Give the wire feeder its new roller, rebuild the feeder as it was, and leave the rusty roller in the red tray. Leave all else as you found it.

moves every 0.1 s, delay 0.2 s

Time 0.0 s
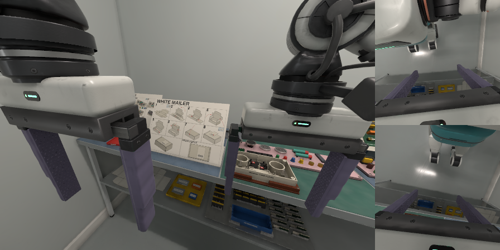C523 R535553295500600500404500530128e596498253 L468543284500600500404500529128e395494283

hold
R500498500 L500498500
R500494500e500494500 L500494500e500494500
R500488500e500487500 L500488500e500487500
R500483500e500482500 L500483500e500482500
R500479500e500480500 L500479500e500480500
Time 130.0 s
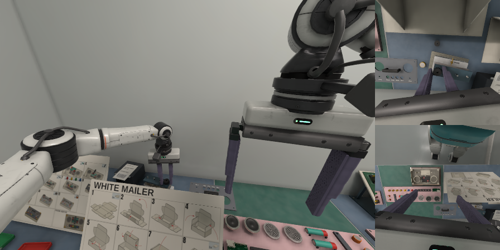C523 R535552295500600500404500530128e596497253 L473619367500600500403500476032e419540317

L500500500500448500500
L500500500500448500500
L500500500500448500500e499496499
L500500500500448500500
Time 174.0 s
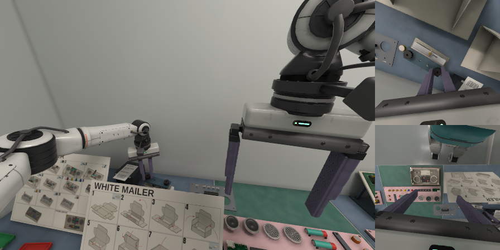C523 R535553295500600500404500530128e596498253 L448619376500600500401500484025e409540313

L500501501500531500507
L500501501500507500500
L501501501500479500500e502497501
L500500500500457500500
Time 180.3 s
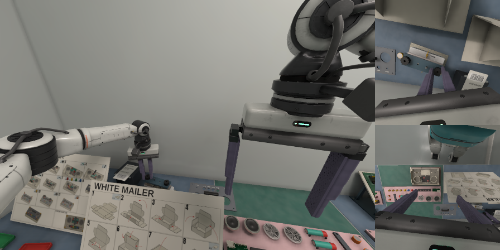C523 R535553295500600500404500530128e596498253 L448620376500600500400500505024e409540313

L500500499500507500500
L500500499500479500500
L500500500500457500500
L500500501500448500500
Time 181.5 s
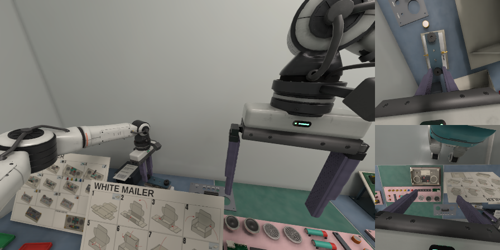C523 R535553295500600500404500530128e596498253 L448620376500600500487500401032e409538313

L500500500500447500500
L500500500500447500500
L500500500501447500500e500494500
L500500500501447500500
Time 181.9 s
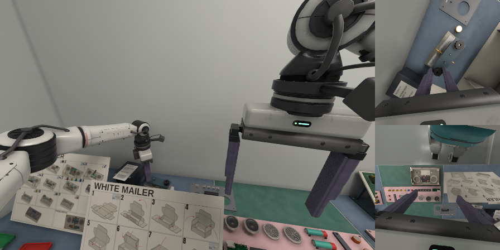C523 R535553295500600500404500530128e596497253 L448620376500600500563499423032e409538313

L500499500500446500500
L499500500500446500500
L500500500500447500500
L500500500500447500500
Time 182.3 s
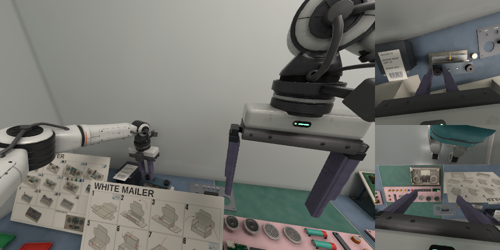C523 R535553295500600500404500530128e596498253 L448620376500600500600500493032e409536313

L500500500500446500500
L500500500500446500500e503495501
L500500500500447500500
L500500500500447500500
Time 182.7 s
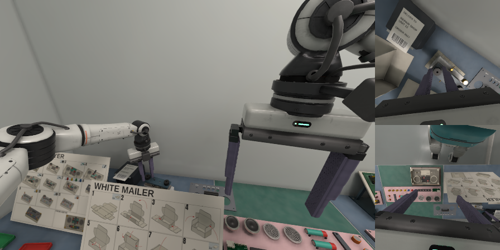C523 R535553295500600500404500530128e596498253 L448620376500600500573500568032e410535313

L500500500500447500500
L500500500500447500500
L500500500500450500468
L500500500500469500500e503496501
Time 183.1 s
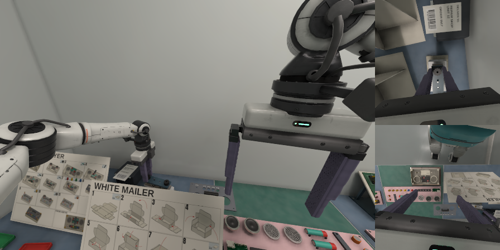C523 R535553295500600500404500530128e596498253 L448620376500600500501500600032e410534313

L500500500500489500500
hold
hold
hold
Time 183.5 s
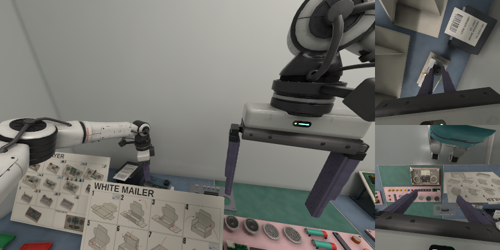C523 R535553295500600500404500530128e596498253 L448620376500600500473500596023e411532313

hold
L500500500500523500500
L500500500500546500500
L500500500500553500500
L500500500500553500500
L500500500500553500500
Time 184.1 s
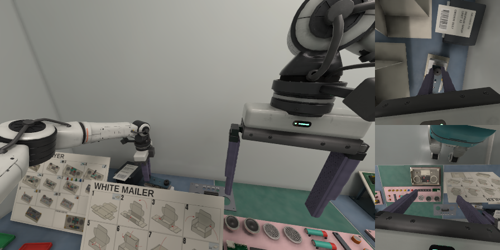C523 R535553295500600500404500530128e596498253 L448620376500600500517500599023e410534313

L500500500500554500500
L500500500500554500500e500499500
L500500500500553500500
L500500500500553500500
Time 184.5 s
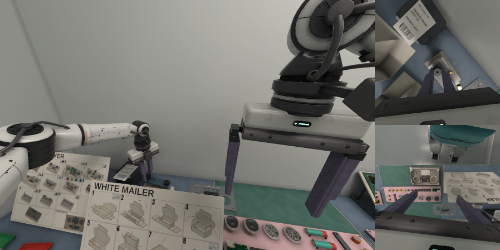C523 R535553295500600500404500530128e596497253 L448620376500600500584500555023e410535313

L500500500500554500500
L500500500500554500500
L501500500500553500500
L501500500500553500500
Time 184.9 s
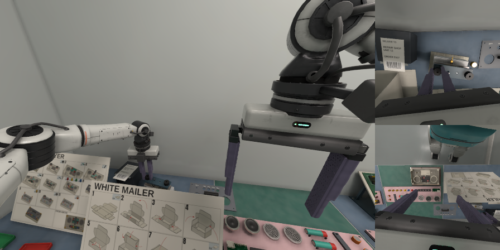C523 R535553295500600500404500530128e596498253 L448620376500600500597500477023e409537313

L501500500500554500500
L501500500500554500500
L501500500500554500500e501499500
L501500500500553500500
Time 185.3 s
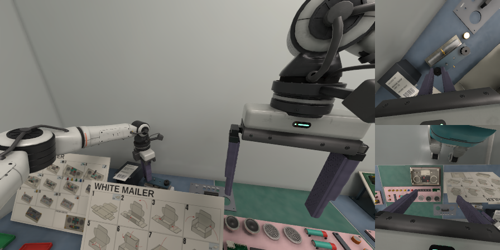C523 R535553295500600500404500530128e596498253 L448620376500600500550500413023e409538313

L501500500500553500500
L501500500500554500500
L501500500500554500500
L501500500500554500500
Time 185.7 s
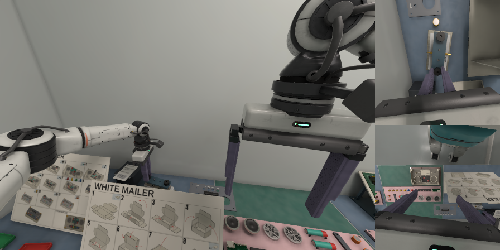C523 R535553295500600500404500530128e596498253 L448620376500600500471500404023e409539313

L501500500500554500500
L501500500500553500500
L501500500500553500500e500498499
L500500500500554500500
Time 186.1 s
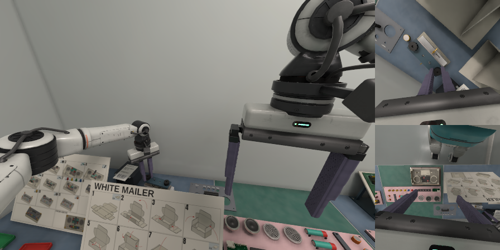C523 R535553295500600500404500530128e596498253 L448620376500600500410500456023e409540313

L500500500500550500510
L500500500500531500509
L500500500500507500500
L500500500500479500500
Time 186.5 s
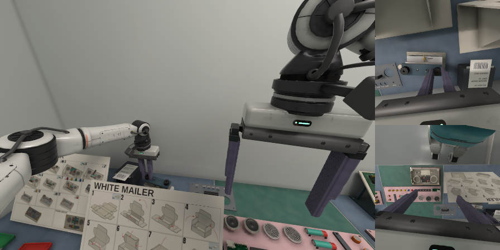C523 R535553295500600500404500530128e596497253 L448620376500600500404500529023e409540313

L500500500500457500500
L500500500500448500500
L500500500500447500500
L500500500500447500500e500495499
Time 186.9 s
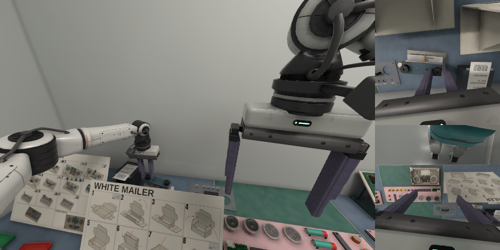C523 R535553295500600500404500530128e596497253 L448620376500600500401500490032e409540313

L500500500500447500500
L500499500500448500500
L500500499500448500500
L500500500500447500500
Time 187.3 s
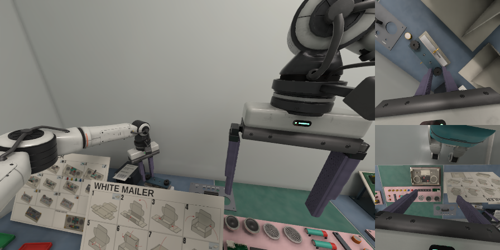C523 R535553295500600500404500530128e596497253 L448620376500600500439500421032e409538313

L500500500500447500500
L500500500500447500500
L500500500500447500500e500494499
L500500500501447500500
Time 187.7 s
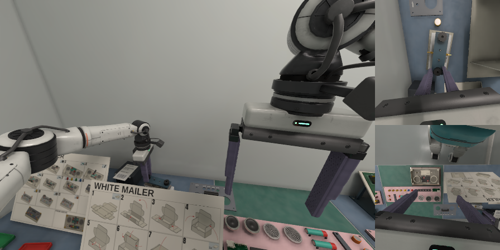C523 R535553295500600500404500530128e596497253 L448620376500600499515499401032e409538313

L500500500501447500500
L499500500500447500500
L500500501500447500500
L501500500500448500500
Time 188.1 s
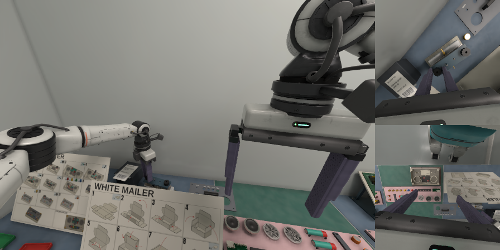C523 R535553295500600500404500530128e596498253 L448620376500600500582500443032e409537313

L500500500500448500500
L500500500500447500500
L500500500500447500500e502494500
L500500500500447500500
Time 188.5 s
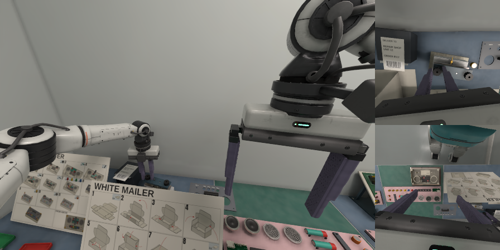C523 R535553295500600500404500530128e596498253 L448620376500600500598500519032e410536313

L500499500500447500500
L499500500500447500500
L500500500500447500500
L500500500500448500500
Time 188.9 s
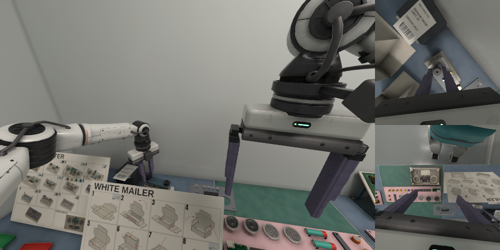C523 R535553295500600500404500530128e596498253 L448620376500600500554500584032e410535313

L500500500500451500468
L500500500500469500500
hold
hold
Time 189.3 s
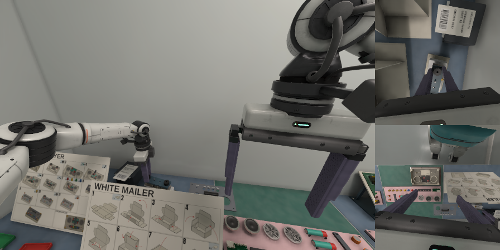C523 R535553295500600500404500530128e596498253 L448620376500600500483500598032e410534313

L500500500500500500500
hold
hold
hold
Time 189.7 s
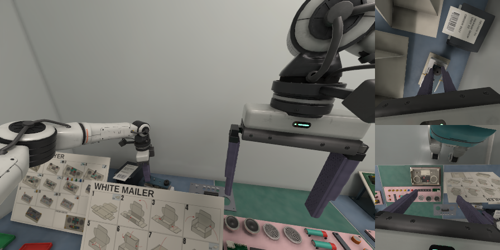C523 R535553295500600500404500530128e596498253 L448620376500600500479500598025e410534313

hold
L500500500500523500500e501498500
L500500500500546500500
L500500500500553500500
L500500500500553500500
L500500500500554500500
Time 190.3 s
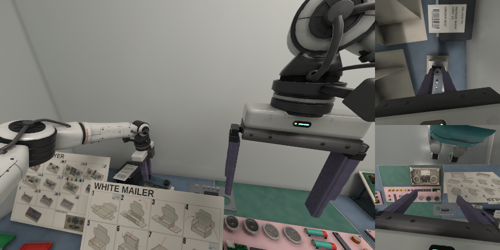C523 R535553295500600500404500530128e596498253 L448620376500600500533500594025e410534313

L500500500500554500500
L500500500500553500500
L500500500500553500500
L500500500500554500500e500500500
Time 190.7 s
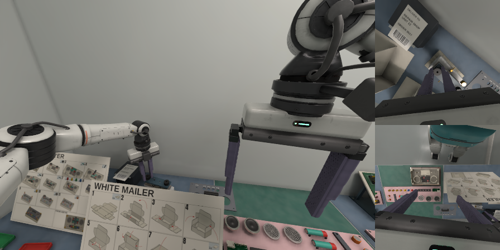C523 R535553295500600500404500530128e596498253 L448620376500600500591500541025e409536313

L500500500500554500500
L501500500500554500500
L501500500500554500500
L501500500500553500500
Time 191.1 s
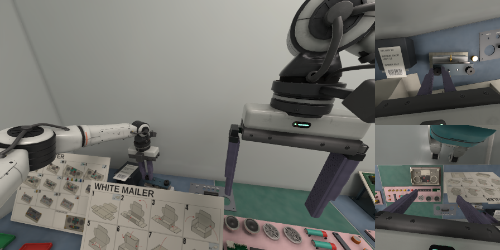C523 R535553295500600500404500530128e596498253 L448620376500600500592500461025e409537313

L501500500500553500500
L501500500500554500500
L501500500500554500500e500499499
L501500500500554500500
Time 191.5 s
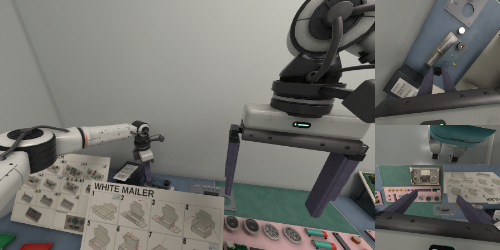C523 R535553295500600500404500530128e596498253 L448620376500600500534500406025e409539313

L501500500500554500500
L501500500500554500500
L501500500500551500500
L501500500500537500500
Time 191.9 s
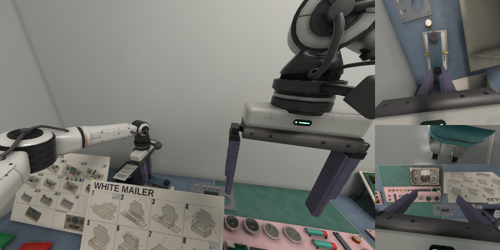C523 R535553295500600500404500530128e596497253 L448620376500600500454500411025e409538313

L501500500500523500500
L501500500500517500500
L501500500500516500500
L501500500500515500500
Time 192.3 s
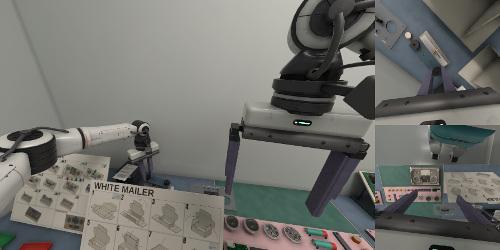C523 R535553295500600500404500530128e596497253 L448620376500600500422500438025e409539313

L501500500500515500500
L500500500500516500500
L500500500500516500500
L500500500500498500500
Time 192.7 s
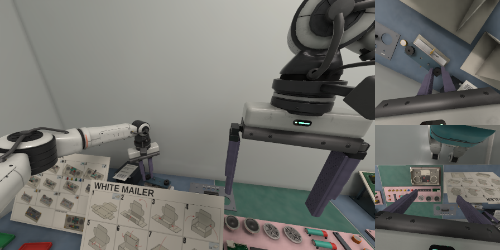C523 R535553295500600500404500530128e596497253 L448620376500600500410500457025e409540313

hold
hold
hold
hold
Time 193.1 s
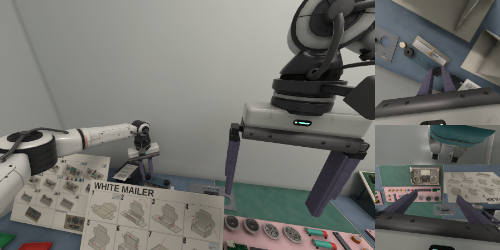C523 R535553295500600500404500530128e596497253 L448620376500600500410500456025e409540313

L500500500500498500510
hold
hold
hold
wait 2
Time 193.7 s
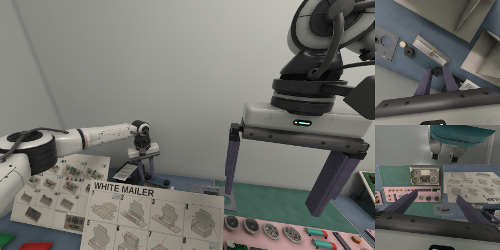C523 R535553295500600500404500530128e596497253 L448620376500600500411500455035e408540313

hold
L500492500
L501483500500500500507
L505481499500497500500
L511484497500493500500
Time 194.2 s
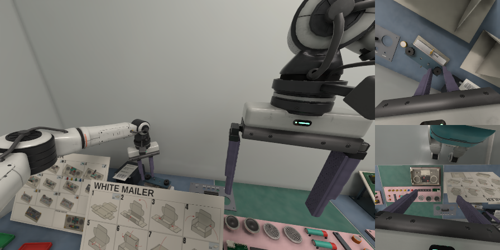C523 R535553295500600500404500530128e596497253 L448616376500600500411500455035e408538313

L524489495500489500500
L536494492500486500500
L544498491500483500500
L547500490500481500500
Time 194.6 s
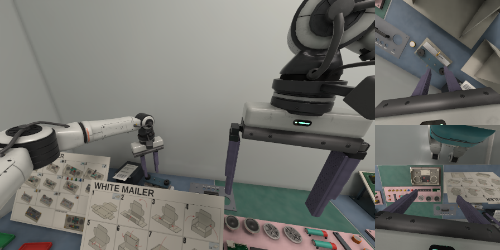C523 R535553295500600500404500530128e596497253 L458611374500600500419500441042e413536314

L547505490500481500500
L545512490500481500500e531501507
L540522491500481499500
L534529493500482499500
